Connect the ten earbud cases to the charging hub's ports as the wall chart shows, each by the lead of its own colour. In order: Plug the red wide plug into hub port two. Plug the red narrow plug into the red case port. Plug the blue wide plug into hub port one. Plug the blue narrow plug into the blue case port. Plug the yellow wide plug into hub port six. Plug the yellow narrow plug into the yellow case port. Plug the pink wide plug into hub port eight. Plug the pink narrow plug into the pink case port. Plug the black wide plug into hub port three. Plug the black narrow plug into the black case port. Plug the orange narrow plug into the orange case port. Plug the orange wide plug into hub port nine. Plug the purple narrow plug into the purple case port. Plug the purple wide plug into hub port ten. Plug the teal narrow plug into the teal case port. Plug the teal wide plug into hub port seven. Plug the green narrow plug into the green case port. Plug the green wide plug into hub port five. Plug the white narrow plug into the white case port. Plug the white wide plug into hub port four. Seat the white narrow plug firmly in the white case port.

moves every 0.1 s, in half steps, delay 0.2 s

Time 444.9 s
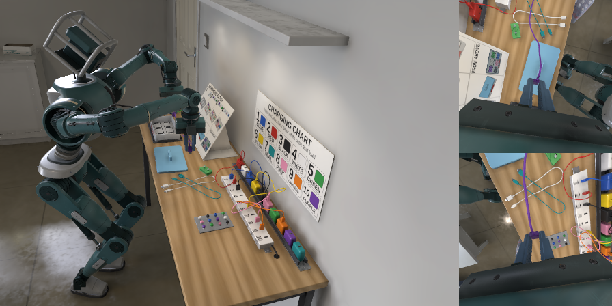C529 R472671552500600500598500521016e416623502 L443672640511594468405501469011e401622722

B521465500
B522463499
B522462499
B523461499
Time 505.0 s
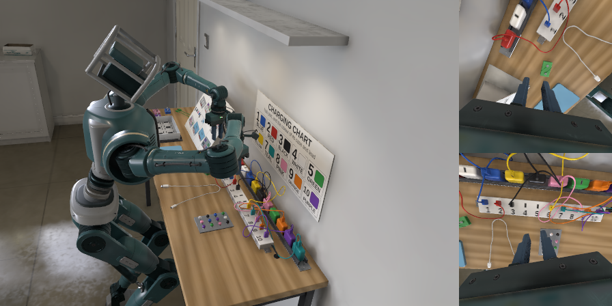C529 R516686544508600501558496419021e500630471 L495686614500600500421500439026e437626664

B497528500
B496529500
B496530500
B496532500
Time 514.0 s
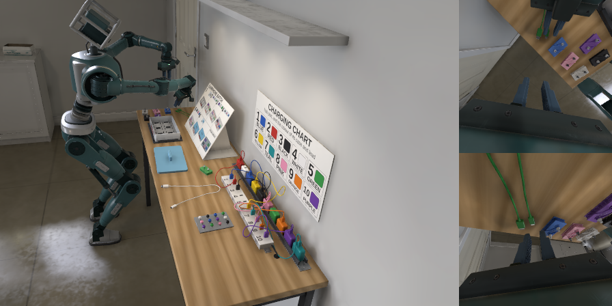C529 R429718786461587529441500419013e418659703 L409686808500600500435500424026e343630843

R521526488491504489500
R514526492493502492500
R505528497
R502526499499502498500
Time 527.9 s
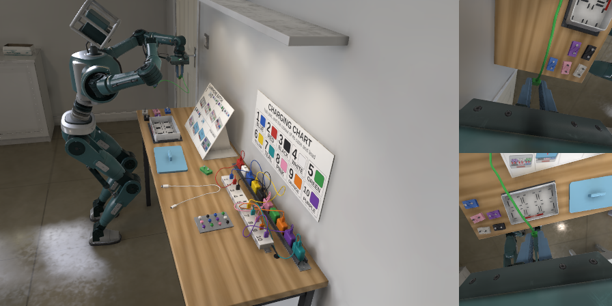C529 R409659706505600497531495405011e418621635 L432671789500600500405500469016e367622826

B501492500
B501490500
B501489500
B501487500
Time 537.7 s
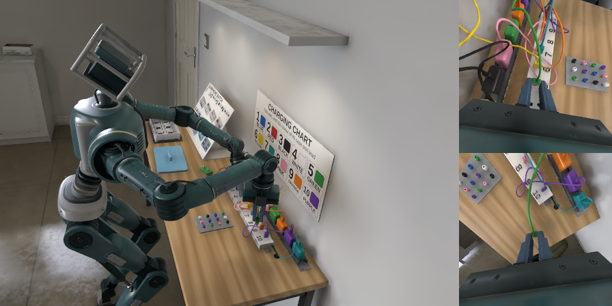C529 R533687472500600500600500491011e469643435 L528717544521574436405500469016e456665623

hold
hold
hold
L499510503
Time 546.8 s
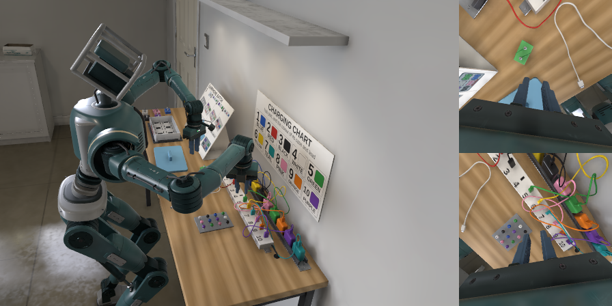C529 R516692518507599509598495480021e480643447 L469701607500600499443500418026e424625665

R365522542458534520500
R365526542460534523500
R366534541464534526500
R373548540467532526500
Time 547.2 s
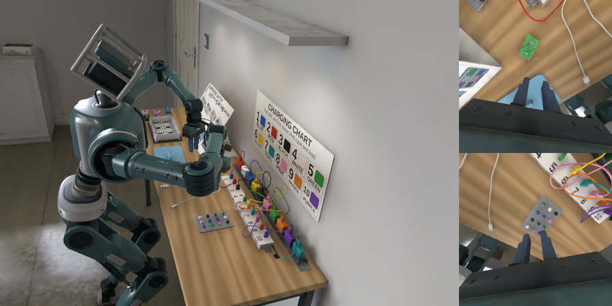C529 R488696527494598479590497457021e490640466 L469701609499600500442500418026e424626665

R380564540470530524500
R403574531477522520500e517548580
R436576521489512513500e507548547
R468562512
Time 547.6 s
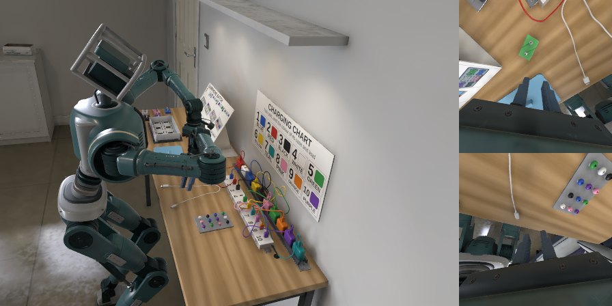C529 R463707535471588462579499438021e495648485 L469701609499600500443500418026e424626665

R487536505
R498514501
hold
hold
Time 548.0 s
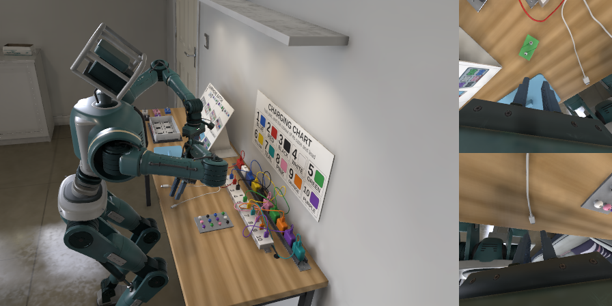C529 R456717537467586460577500436021e495653488 L469701609499600500443500418026e424625665

hold
R500510504485506511497
R501520506474510522500
R501528506473510525500
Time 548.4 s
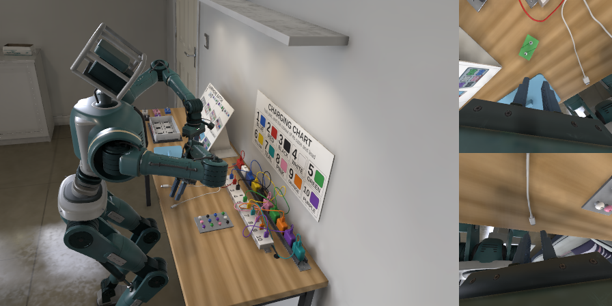C529 R457718537466585460577500436021e495654489 L469701609499600500443500418026e424625665

R502528503479508519500
R501528502488504512500
R500524500496502505500
R500520500
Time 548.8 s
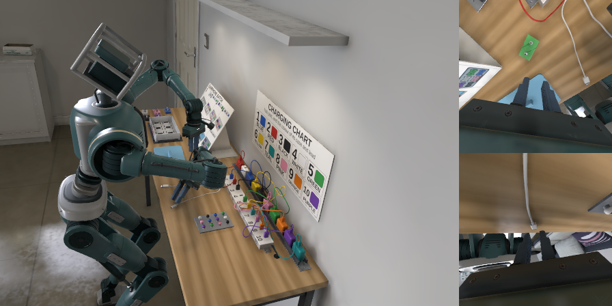C529 R457723538451570449572500430018e494661495 L469701609499600500443500418026e424625665

R500516500
R500510500
R500504500
hold
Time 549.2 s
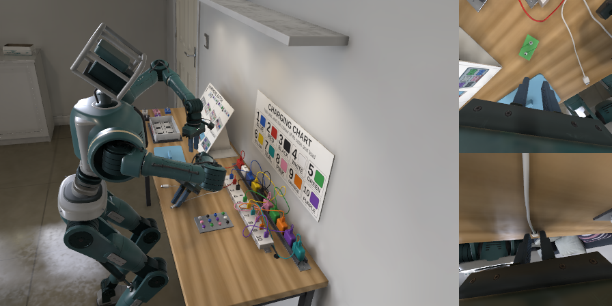C529 R457727538450570449572500430018e494663496 L469701609499600500443500418026e424625665

hold
R500502500500500500482
R500500500
hold
hold
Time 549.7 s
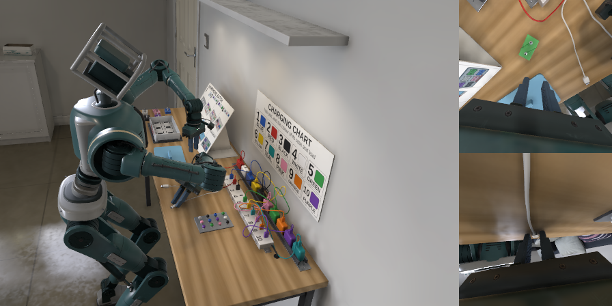C529 R457727538450569448572500430012e494663496 L469701609499600500443500418026e424625665

hold
hold
hold
R501474497501512497500 L479500475502496503500
R503450494502528496500 L456500449505488509500
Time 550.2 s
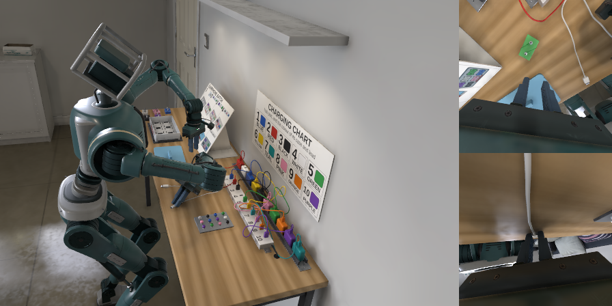C529 R457727538450569449572500430011e494663496 L469701609499600500443500418026e424625665

R511442487504548495500 L435502420510476517500
R515452482504562495500 L425506407513464527500e571476424
R522460474502568492500 L420512403516456535500
R525470467502566492500 L425520407514450540500
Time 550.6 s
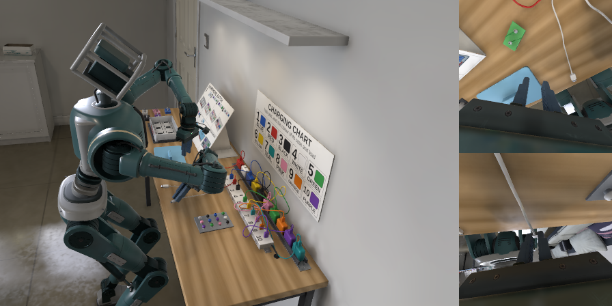C529 R459717535439573468547500412011e494657481 L457702594487599505456499410026e434622655

R530480464502558492500 L432534415509448543500
R530490464501544495500 L441548426505450541500
R521494476501524497500 L457560446503460533500
L474564467501474522500
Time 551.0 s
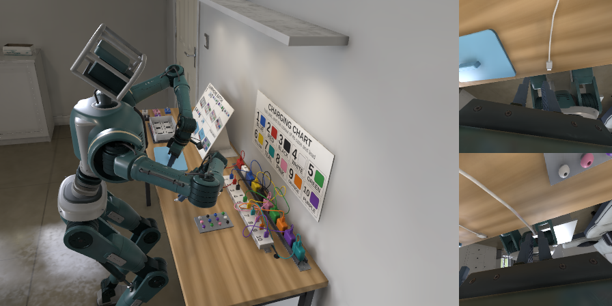C529 R465712528436576496507500400011e487653458 L443708577458591504491500400026e447627641

L489546485499488510500
L497522495
hold
hold
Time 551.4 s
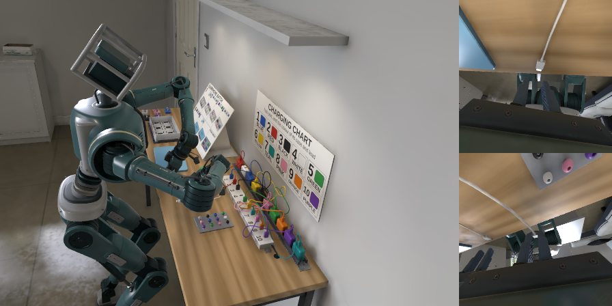C529 R466712527436577498503500400011e486653456 L439718572449586499503500400026e451636638

hold
L504504500499498510500
L511510498499496522500
L513516499498496529500
L513518499498496532500
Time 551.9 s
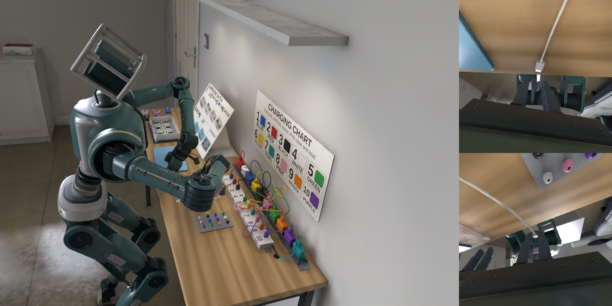C529 R466712527436577498503500400011e486653456 L440718572445583498504500400026e452639637

L511522498499496526500
L508524498498498517500
L503524498500500507500
L503526501
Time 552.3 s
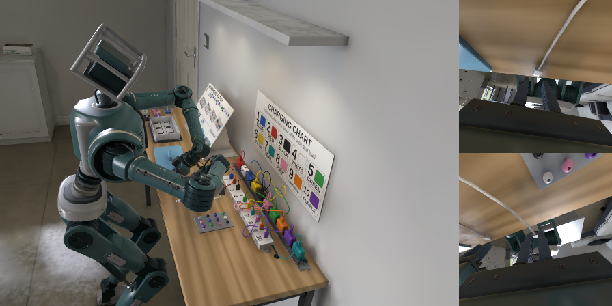C529 R466712527436577498503500400011e486653456 L442722572430571495507500400026e454648635

L501522502500500500500
L500518500
hold
L500506500500500500497
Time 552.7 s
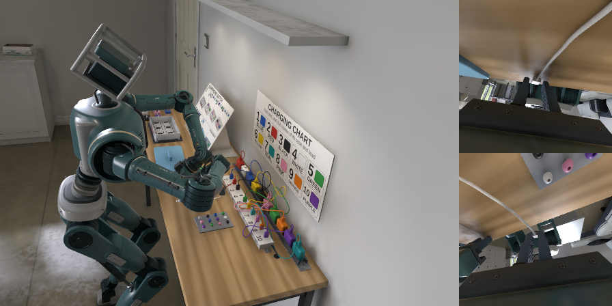C529 R466712527436577498503500400011e486653456 L443727572428569495507500400026e454652633

hold
hold
hold
hold
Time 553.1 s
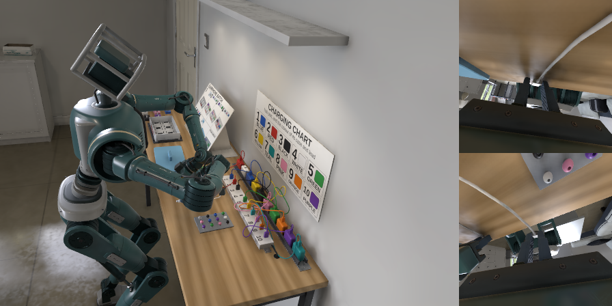C529 R466712527436577498503500400011e486653456 L443727572427569495507500400023e455652633

L501504497499500498477
L501502497
hold
hold
L499500498
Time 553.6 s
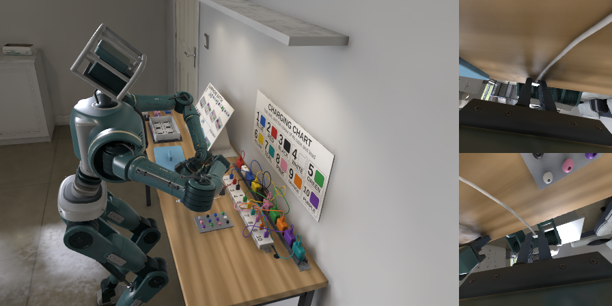C529 R466712527436577498503500400011e486653456 L443727572427569496506500400016e455652633

hold
R500496500 L499496498
R497470495e497480490 L499470498
R491438489e492466482 L497436499e496454509
R487404482 L491402501
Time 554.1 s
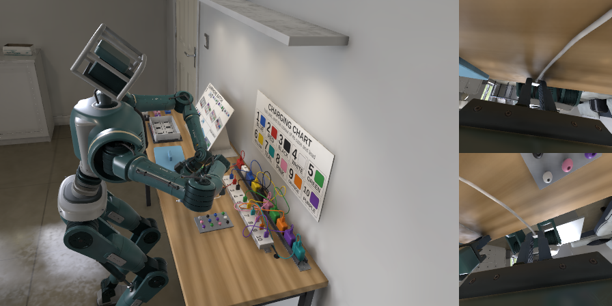C529 R465710527436577498503500400011e486652456 L443725572428569495507500400016e454651634

R484384477499500498500 L486382499
R487376473499496494500 L478374499
R492374470498492489500 L476372498500500500500
R499378466500488484500 L474376499500506493500
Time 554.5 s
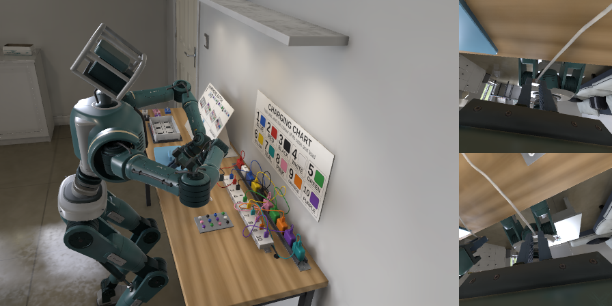C529 R463687522438578498504500400011e482642450 L440702571429570495507500400016e451636638

R510384462501484478500e478444485 L476378498500514484500
R538398450503478470500 L481376495499524475500
R568424442506472462500 L493380492500532468500e466408481
R596474442507472461500e473488474 L521396488496538461500e469418472
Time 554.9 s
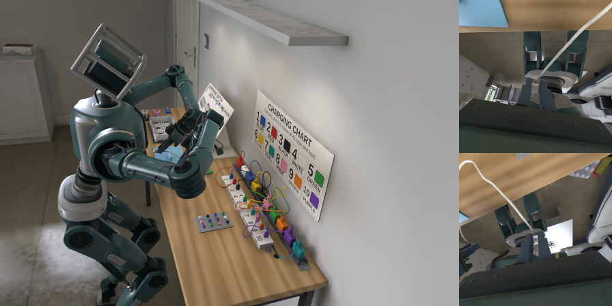C529 R465663514452588493515500401011e477632446 L435676571437578501497499400016e445619640

R615518447508474463500e470494469 L547416482492542454500
R621546453509478467500e473506469 L576450479486542452500
R621558457511480471500 L593482476483542452500
R618566461510482473500 L602514477480544454500
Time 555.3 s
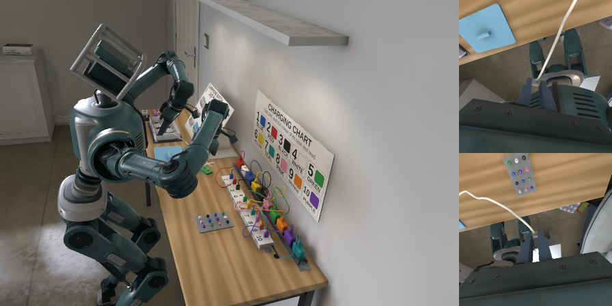C529 R487663503478597493533500406011e471630440 L444659568466594510469499405016e440605634

R616570465507484477500 L606538475477544453500
R615572467507486480500 L607558477472544456500
R609572469507488484500 L608572479469544458500
R595566472505492488500 L606582480466542462500
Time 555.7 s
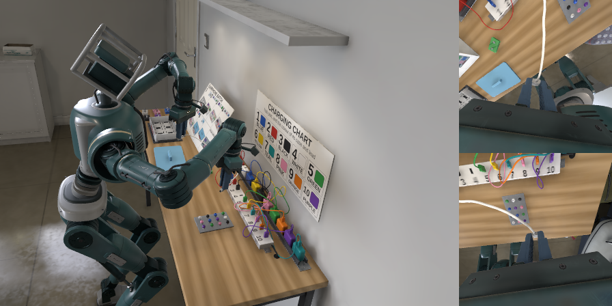C529 R510677495494600497543500410011e470637438 L465665563499600500441500420016e443610635

R573552478502494492500 L602588480466540466500
R542530489501498495500 L597590480464538470500
L595590480464536475500e511598531
L593592481465534476500
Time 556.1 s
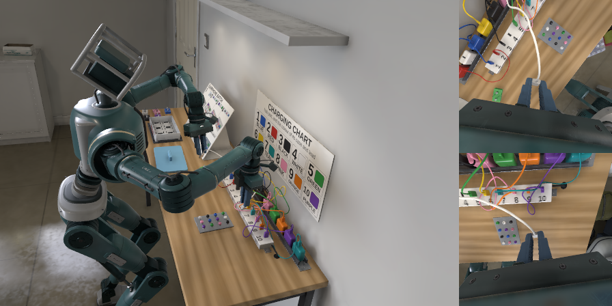C529 R525687491499600500547500412011e472640439 L486682558519595473419499441016e447628642

R502502499 L592592483465532479500
L591592486465530483500
L589590490469528486500
L568582493481516491500
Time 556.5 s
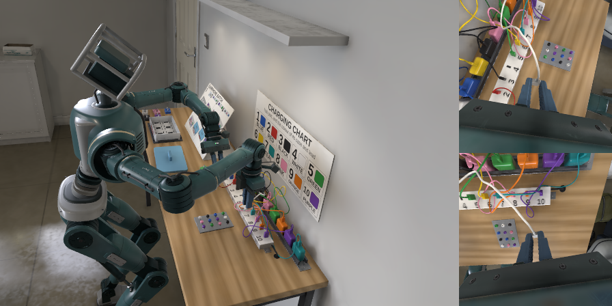C529 R526687491500600500547500412011e472640439 L505700554521582446407499462016e449651644

L547574498
L524546498499500498500
L507524500
L501508502
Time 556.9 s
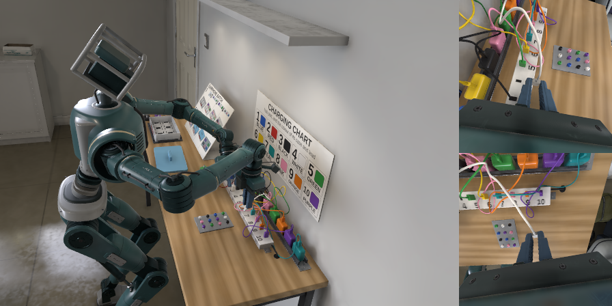C529 R526687491500600500547500412011e472640439 L516714553520576438405500469016e450664638

hold
L500502500
hold
L502500499
L515496503496500500500
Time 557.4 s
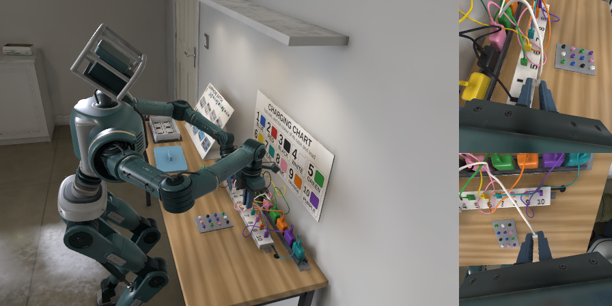C529 R526687491500600500547500412011e472640439 L516715553520576438405500469016e450664638

L530492508492500498500
L538496510492500498500
L537502508
L523508503
